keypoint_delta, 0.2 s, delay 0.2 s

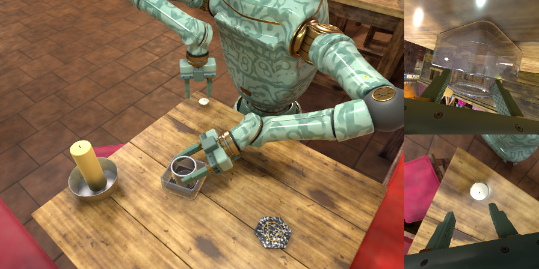R -28 626 791, -1 100 -6, 100 2 8, 57. L -65 627 478, -88 41 -25, 28 0 -96, 67. Camera 690, -2 72 69, 100 2 0

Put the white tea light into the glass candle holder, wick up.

R516503511502503512502500516 L500500500498499510503500491
